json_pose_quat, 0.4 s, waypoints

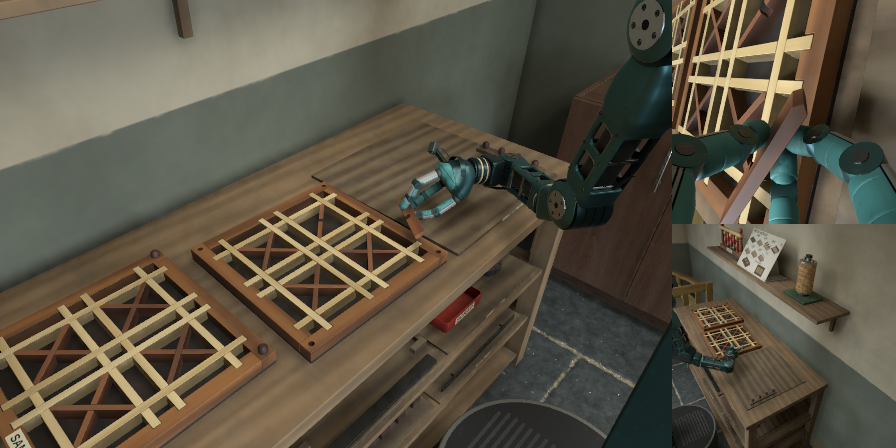R 467 13 69, 42 74 -53, -27 -46 -85, 9, tips 0 -19 155, 8 5 154, -9 5 155. Base. Camera -98 803 745, 57 -56 -60, -70 -71 0
{"arm": {"position": [0.467, 0.013, 0.069], "rotation": [0.468, -0.845, 0.226, -0.122], "gripper": 0.009, "thumb": [0.000, -0.019, 0.155], "index": [0.008, 0.005, 0.154], "middle": [-0.009, 0.005, 0.155]}, "base": [0.000, 0.000, 0.000]}

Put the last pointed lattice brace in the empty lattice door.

{"arm": {"position": [0.467, 0.013, 0.087], "rotation": [0.468, -0.845, 0.225, -0.125], "gripper": 0.001, "thumb": [0.000, -0.011, 0.151], "index": [0.007, 0.003, 0.155], "middle": [-0.006, 0.002, 0.155]}}
